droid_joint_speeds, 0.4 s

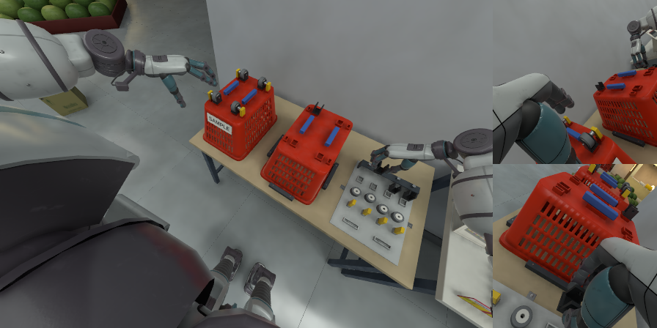R joints 45 44 -30 83 85 -82 -67, 670 -326 190, 0 -1 -100, 14 99 -1, 28, tips 21 31 153, 30 79 155, 5 80 154. L joints 84 105 -89 123 141 -25 -63, 481 430 417, 31 -29 -91, -68 60 -42, 119, tips 21 14 152, 30 -130 154, 6 -130 154. Torso joints 553. Base. Camera 107 31 809, 43 23 -87, 47 -88 0

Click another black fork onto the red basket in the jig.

[0.06, -0.04, -0.04, 0.44, -0.07, -0.07, 0.48, 0.89, 0.000, 0.000, 0.000, 0.000, 0.000, 0.000, 0.000, 0.000, 0.000, 0.00, 0.00, 0.00, 0.00, 0.00, 0.00, 0.00, 0.00, 0.000, 0.000, 0.000, 0.000, 0.000, 0.000, 0.000, 0.000, 0.000, 0.000, 0.000, 0.000, 0.000]
